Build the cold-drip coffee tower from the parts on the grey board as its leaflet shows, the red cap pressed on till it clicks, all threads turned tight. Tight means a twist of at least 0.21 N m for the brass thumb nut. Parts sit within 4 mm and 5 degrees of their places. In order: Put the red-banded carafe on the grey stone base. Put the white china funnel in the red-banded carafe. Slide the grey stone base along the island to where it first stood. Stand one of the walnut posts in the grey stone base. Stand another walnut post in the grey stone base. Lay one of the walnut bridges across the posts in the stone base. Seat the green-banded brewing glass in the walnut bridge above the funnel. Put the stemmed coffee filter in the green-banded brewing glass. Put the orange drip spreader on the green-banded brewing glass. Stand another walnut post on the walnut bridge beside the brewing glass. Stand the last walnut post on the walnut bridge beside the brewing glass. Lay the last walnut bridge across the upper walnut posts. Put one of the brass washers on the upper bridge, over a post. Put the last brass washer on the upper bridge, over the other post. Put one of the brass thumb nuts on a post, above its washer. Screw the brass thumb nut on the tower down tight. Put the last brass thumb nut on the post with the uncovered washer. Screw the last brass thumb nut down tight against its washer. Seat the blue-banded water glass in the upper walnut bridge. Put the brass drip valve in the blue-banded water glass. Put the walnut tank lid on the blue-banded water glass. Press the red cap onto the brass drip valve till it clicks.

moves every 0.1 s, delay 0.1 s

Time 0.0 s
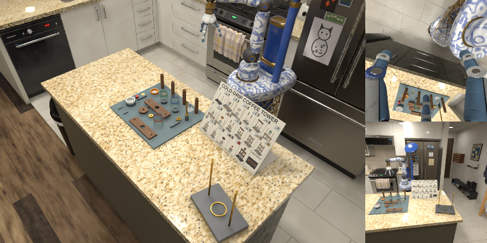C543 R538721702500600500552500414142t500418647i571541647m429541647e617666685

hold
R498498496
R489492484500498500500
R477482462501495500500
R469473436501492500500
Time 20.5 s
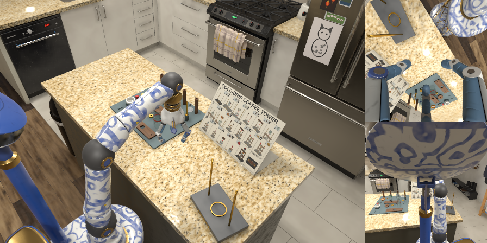C543 R482702452499600500411499546071t500457646i538522646m462522646e429667397

B518564474
B518561475
B517558477
B516556478
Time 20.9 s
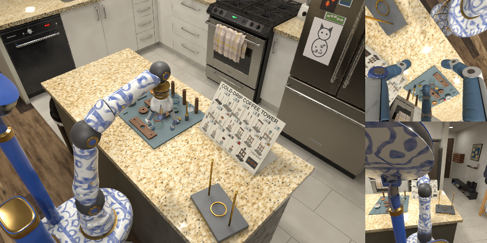C543 R473702467499600500414499551071t500457646i538522646m462522646e415667418

B515553479
B515549480
B513545482
B512542484
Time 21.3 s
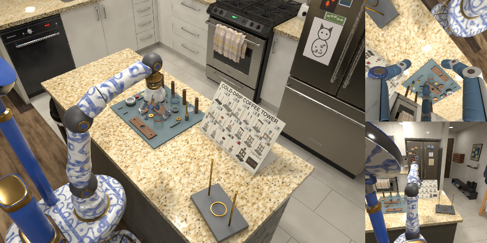C543 R465702482499600500418499557071t500457646i538522646m462522646e404667437

B510538485
B509533487
B508528489
B507523491
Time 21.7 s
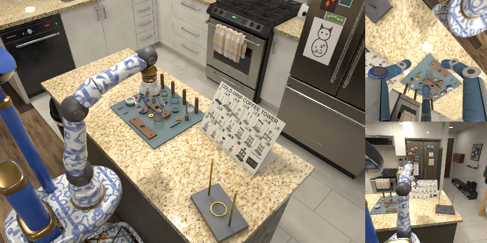C543 R460702494499600500420499561071t500457646i538522646m462522646e397667450

B505519492
B504514494
B502509497
hold
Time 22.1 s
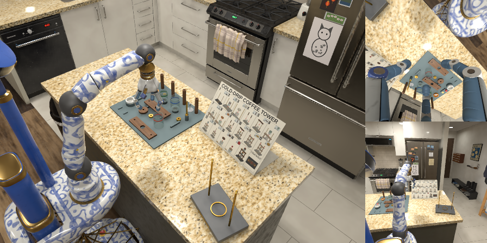C543 R458702498499600500422499562071t500457646i538522646m462522646e394667458

hold
hold
hold
hold
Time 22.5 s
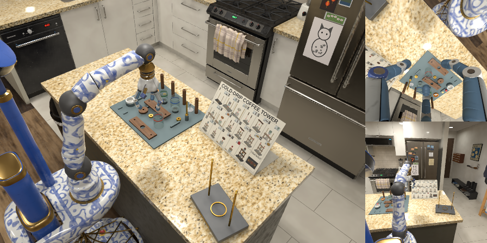C543 R458702499499600500422499562071t500457646i538522646m462522646e393667458

hold
hold
R500508508
R500517518500501500500
R500529530500502500500
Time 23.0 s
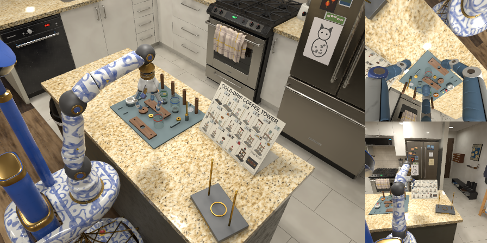C543 R458704501499600500422499562071t500457646i538522646m462522646e393667459

R500537539500503500500
R500543545500504500500
R500547548500505499500
R499550550501506499500
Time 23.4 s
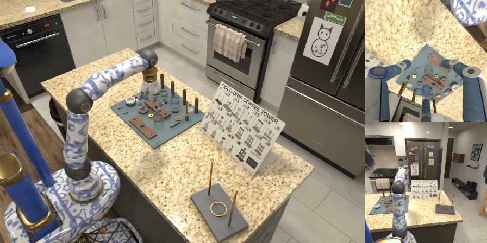C543 R458720517499600499425500566071t500457646i538522646m462522646e398669463

R499550551501506499500
R500549550501506500500
R500548550501506500500
R500545547501506499500
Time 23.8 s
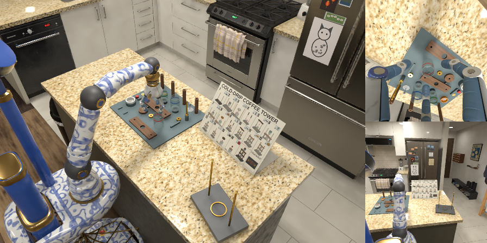C543 R458741538499600499431500572071t500457646i538522646m462522646e407674474

R499539542501506499500
R499530530501504499500
R500521519501503499500
R501511509
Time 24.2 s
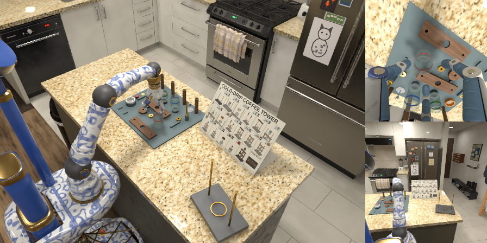C543 R458755553499600499436500577071t500457646i538522646m462522646e414682486

hold
R500500500
hold
hold
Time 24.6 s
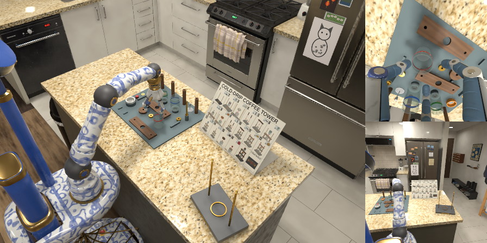C543 R458758555500600500437500578071t500457646i538522646m462522646e415683488

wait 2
R503504496500506500500
R506509493500512500500
R505514493500511500500
R503517497t500502500i498499500m502499500
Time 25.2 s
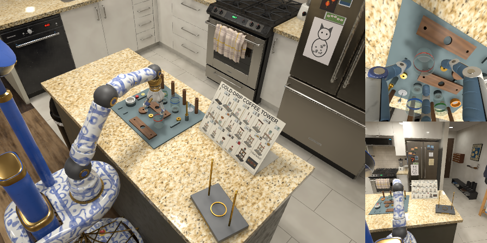C543 R460760554500600500444500583071t500457646i538522646m462522646e415683487

R501518499500501500500t500505500i496498500m504498500
R500517500
R499510499t500505500i496498500m504498500
R500503500t500505500i496498500m504498500
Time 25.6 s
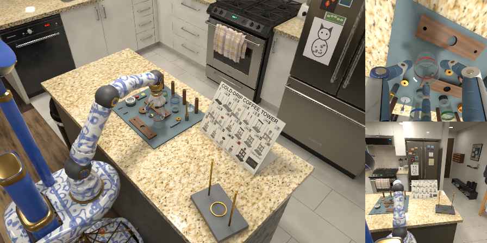C543 R460766553500600500447500585066t500459646i536521646m464521646e416684488

Rt500505500i496498500m504498500
R500500500t500505500i496498500m504498500
Rt500499500i496498500m504498500
Rt500501500i500499500m500499500
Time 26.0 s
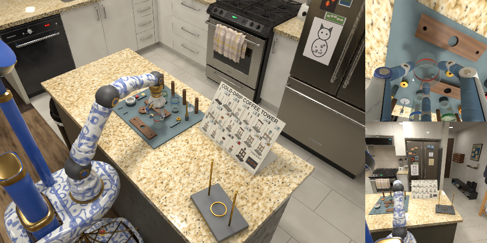C543 R460768553500600500447500585055t500465647i531518646m469518646e416684488

Rt500505499i495497499m505497499
Rt500510497i490494497m510494497
Rt500512496i486492495m514492495
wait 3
R500497500
R500491500e500492500
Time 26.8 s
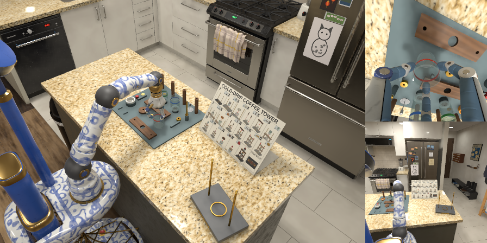C543 R460768553500600500447500585052t500467646i529517646m470518646e416684488

R500482500e500483500
R500475500e500477499
R500472499e499477499
R500475500e499478499
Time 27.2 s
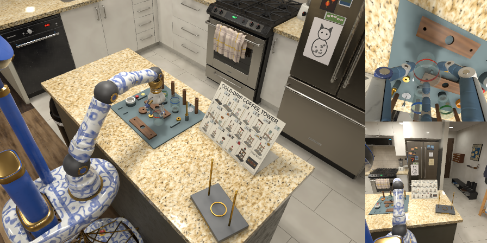C543 R460760553500600500447500585052t500467646i529517646m470518646e416678488

R500478500e500479500
R500480500e500479500
R500483500e501479500
R500490500e501485501
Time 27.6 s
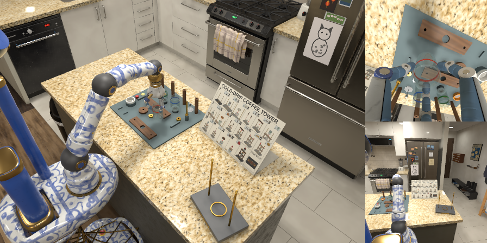C543 R460751553500600500447500585052t500467646i529517646m470518646e416669488

hold
hold
hold
hold
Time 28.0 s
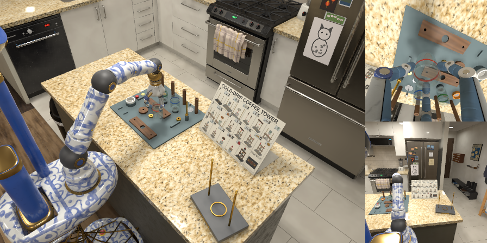C543 R460749553500600500447500585052t500467646i529517646m470518646e416665488

R503499489500502500500
R507500476500504500500
R511500458500507500500
R513500446500510500500
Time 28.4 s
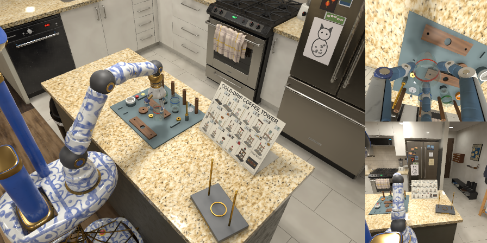C543 R462750547500600500451500587052t500467646i529517646m470518646e416663486

R516500437500512500500
R517501433500512501500
R517501431499511501500t500510497m513491496
R516500431499511500500
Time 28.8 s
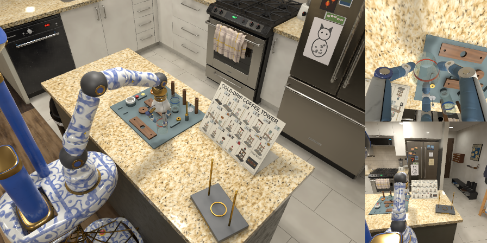C543 R468750520500600501466499594052t500467646i529517646m470518646e412657473

R516499431499510500500
R516499430499510500500
R515499430499509500500
R514500430499508500500
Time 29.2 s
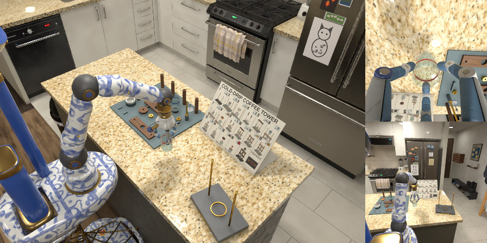C543 R475750491500600501480499598052t500467646i529517646m470517646e408653462

R515500430499507500500
R516501430499507500500
R517501431499507500500
R519502431499507500500
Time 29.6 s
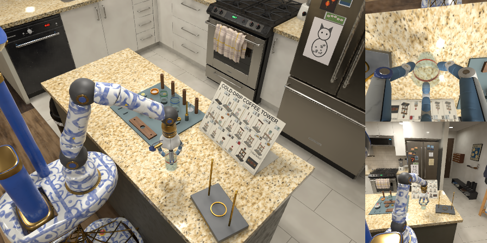C543 R480751461500600501490499600052t500467646i529517646m470517646e407652455

R523503432499506500500
R528504434499506500500
R535506439500506500500
R542508446500506500500
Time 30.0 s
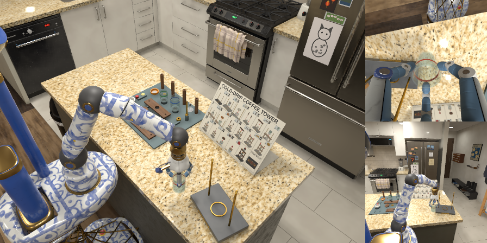C543 R489752436499600501498499600052t500467646i529517646m470517646e416655449

R551511458499505499500
R557512471499504499500
R555512486
R550511497499502499500
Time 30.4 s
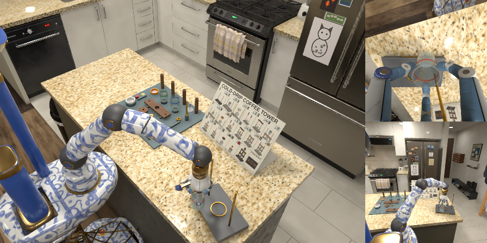C543 R511756416498600501506499600052t500467646i529517646m470517646e435669441

R542509503
R534507506
R521504505
hold
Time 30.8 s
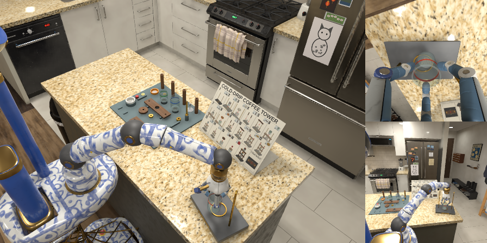C543 R527760417498600500508500600052t500467646i529517646m470517646e449686438

hold
hold
R500500501500500499500
hold
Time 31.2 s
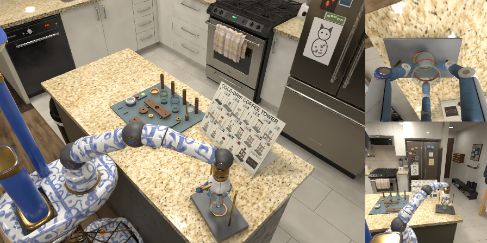C543 R528760417499600500508500600052t500467646i529517646m470517646e450687438

hold
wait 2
R501499500
R504499499501500500500
R505500498
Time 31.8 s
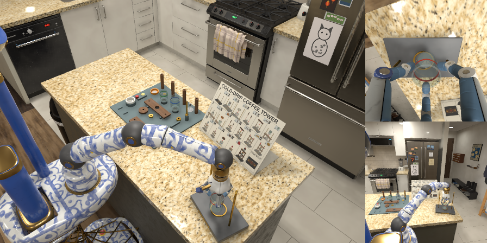C543 R528760417500600500507500600052t500467646i529517646m470517646e450687438

R506501497
R505500498
R504501498
R502503499
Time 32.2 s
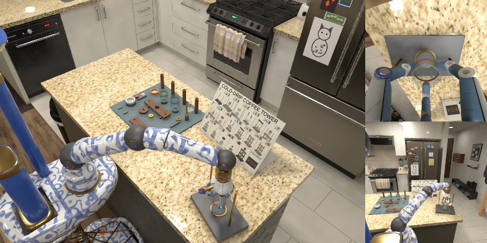C543 R530760416500600501507499600052t500467646i529517646m470517646e452691437

R501505500
R500505500
R500505500
R500504500
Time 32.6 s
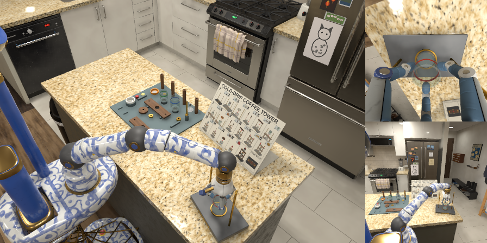C543 R531763416500600501507499600052t500467646i529517646m470517646e453692437

R500503500
R499502500
R500499500
R500499500
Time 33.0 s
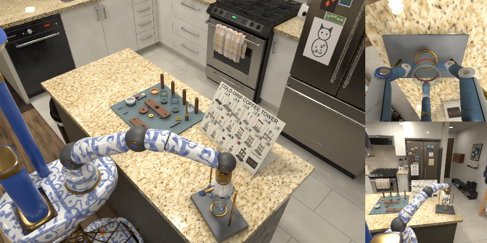C543 R531764416500600501507499600052t500467646i529517646m470517646e453692437

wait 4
Rt500506499i493496498m508495498
Rt500501500i499500500m501499500
Rt500499500i501500500m499500500
Rt500499500i501501500m499501500
Rt500498500i502501500m498501500
Rt500497500i502501500m498501500
Rt500496500i503501500m497501500
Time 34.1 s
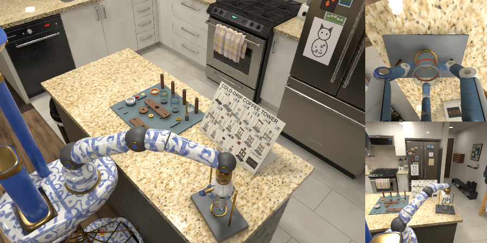C543 R531763416500600501507499600056t500465646i531519646m468519647e453692437

Ri502501500m498501500
R500498500t500497500i503501500m498501500
R500488500t500496500i504502500m497502500
R499477500500499500500
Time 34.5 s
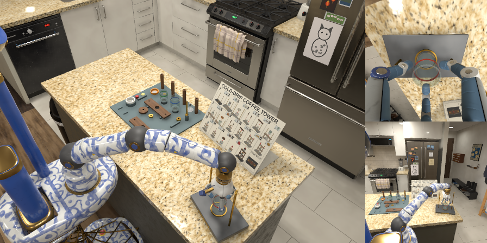C543 R531763416500600501507499600063t500460646i534520646m465520647e453692437

R499466501500498500500
R498458502500497500500
R496449506500495500500
R492443511500493500500
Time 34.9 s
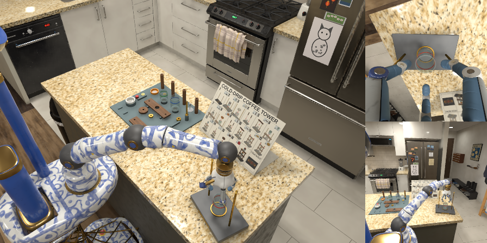C543 R530748417500600501504499600069t500458646i537521646m463521646e451690436

R487440518500491500500
R482442526500490500500
R476446534500489501500
R472453540500488501500
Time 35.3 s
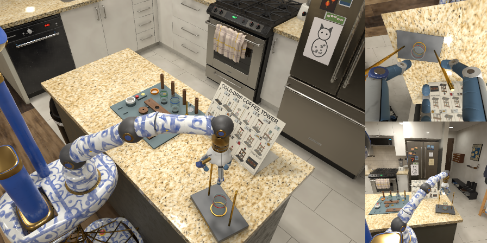C543 R524723425501600501491500600069t500458646i537522646m463521646e447683439

R470461546500487501500
R468469551500486501500
R467477555500486500500
R466484557500486500500
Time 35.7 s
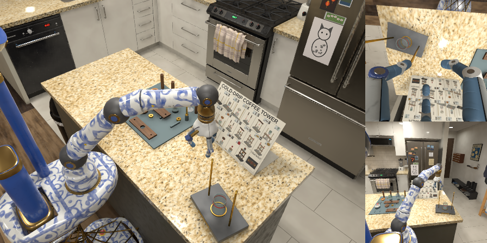C543 R513709442501600500475500597069t500458646i537522646m463521646e435668448

R465491559501487501500
R466496559501487501500
R466501559500487501500
R466505559500487501500
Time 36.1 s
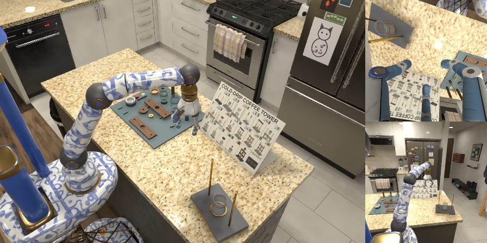C543 R498705470501600500455500589069t500458646i537522646m463521646e420658456

R466509559500488501500
R467512558501488500500
R467514557501488500500
R467517557500488501500
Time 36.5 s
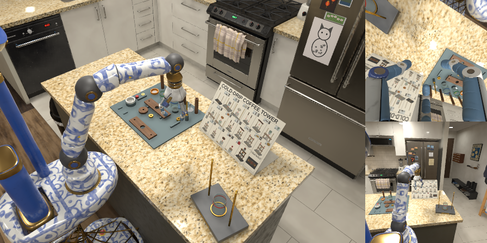C543 R486708491501600500441500581069t500458646i537522646m463521646e410654461

R468519557500489501500
R467521556501489500500
R467522555501489500500
R467523554501489500500
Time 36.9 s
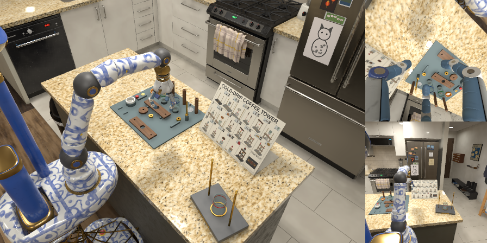C543 R471717518501600500427500568069t500458646i537522646m463521646e407653467

R468525555501489500500
R467525554501489500500
R467526552500489500500
R467527552501490500500
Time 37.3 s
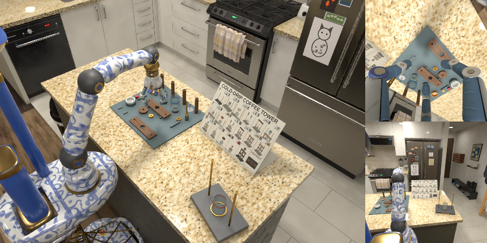C543 R457728541500600500417501556069t500458646i537522646m463521646e408656475

R467529552501490500500
R466529551501490501500
R466530551501489500500
R466530550501489500500
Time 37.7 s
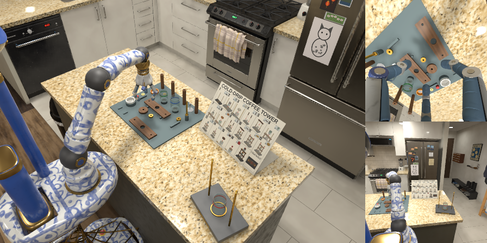C543 R443740563500600500410500543069t500458646i537522646m463521646e411663488

R465531549501490500500
R465531549501490500500
R464532548501489500500
R465532546501489500500
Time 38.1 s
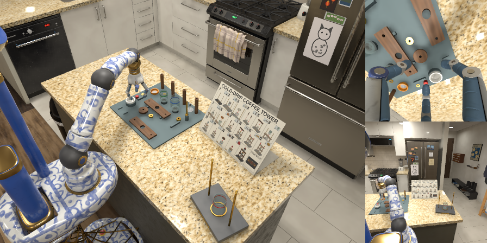C543 R429753584500600499404500528069t500458646i537522646m463521646e410674505

R468530541501489500500
R472527535501490500500
R480521524501492500500
R488515515501494499500
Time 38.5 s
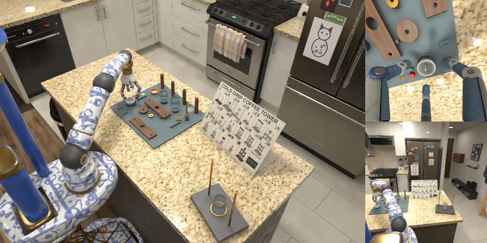C543 R417764599500600499401500515069t500458646i537522646m463521646e405690520

R495507507
R499502502501499500500
hold
hold
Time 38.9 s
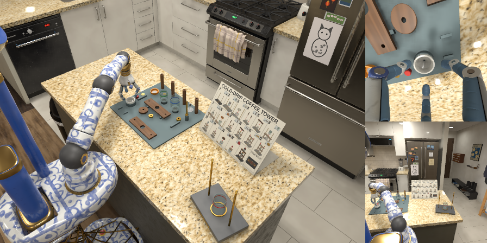C543 R413768603500600500400500509069t500458646i537522646m463521646e403695523

hold
hold
hold
R501505502500505500500
R502512503500509500500
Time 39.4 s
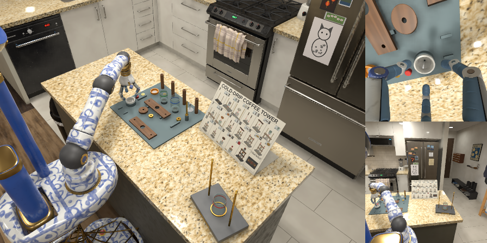C543 R414768603500600500401500510069t500458646i537522646m463521646e404695523

R503517502500510500500
R502517500500508500500
R501516500500505500500
R500513500t500502500i498499500m502499500
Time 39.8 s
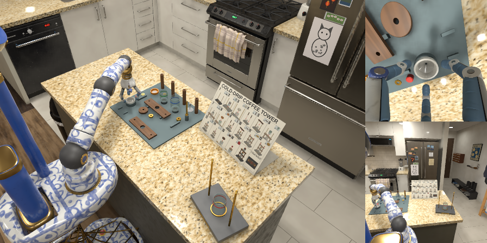C543 R415774604500600500402500522069t500458646i537522646m463521646e404698525

R500508500t500505500i496498500m504498500
R500503500
R500501500t500505500i496498500m504498500
Rt500505500i496498500m504497500
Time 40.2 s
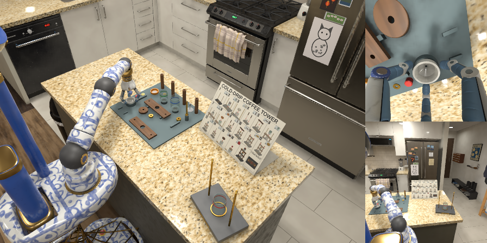C543 R414778604500600500403500523062t500462646i534520646m466520647e404699525

Rt500505500i496498500m504497500
Rt500505500i496498500m504497500
Rt500499500i497497500m504498500
Rt500502499m504498499
R500498500t500506498i493495498m508496497
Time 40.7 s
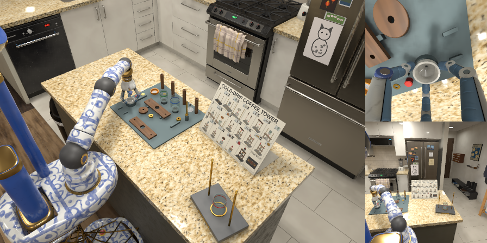C543 R415778604500600500403500523054t500466647i531518647m469518647e404699525

R500491500t500511497i489494496m511494496
R500483500t500510498
R500479499
R502478496500501500500
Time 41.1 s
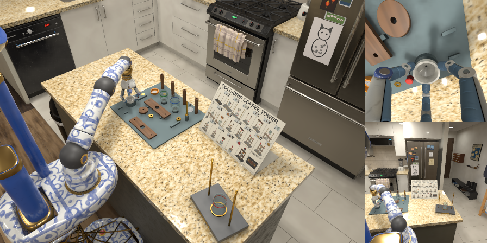C543 R415776604500600500403500523052t500466646i530517646m471517646e404698525

R507479488500508500500i490494497m510494497
R513481478500516500500
R522483467500523500500
R531484459500528501500
